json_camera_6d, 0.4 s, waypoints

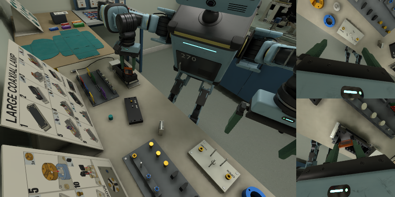R -101 -161 734, -6 72 69, -98 -16 8, 45. L 257 100 347, -5 71 70, -85 -40 34, 110. Base. Camera 1349, 6 -71 -70
{"right": {"position": [-0.101, -0.161, 0.734], "rotation": [-0.167, 0.678, -0.716, -0.984, -0.159, 0.078], "gripper": 0.045}, "left": {"position": [0.257, 0.100, 0.347], "rotation": [-0.522, 0.577, -0.628, -0.851, -0.398, 0.341], "gripper": 0.110}, "base": [0.000, 0.000, 0.000]}

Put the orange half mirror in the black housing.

{"right": {"position": [-0.102, -0.147, 0.748], "rotation": [-0.167, 0.678, -0.716, -0.984, -0.160, 0.078], "gripper": 0.035}, "left": {"position": [0.257, 0.100, 0.347], "rotation": [-0.522, 0.577, -0.628, -0.851, -0.398, 0.342], "gripper": 0.110}, "base": [0.000, 0.000, 0.000]}
